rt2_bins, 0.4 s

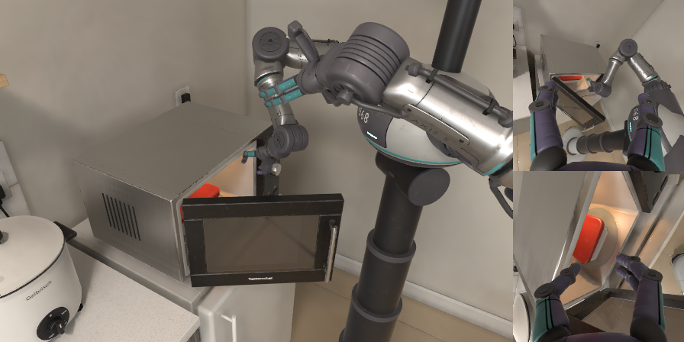R 296 -221 1154, 35 -61 -71, -82 17 -54, 38, tips 0 -25 96, 8 24 97, -8 24 97. L 315 106 1493, 9 -92 -37, -88 -25 41, 83, tips 0 50 96, 8 -49 97, -8 -49 97. Camera 495 598 1671, -21 -82 -54, -97 24 1

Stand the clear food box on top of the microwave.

0 133 93 110 110 97 147 139 128 128 128 128 128 128 128 128 128 128 128 128 128 128 128 0 128 128 128 128 128 128 128 128 128
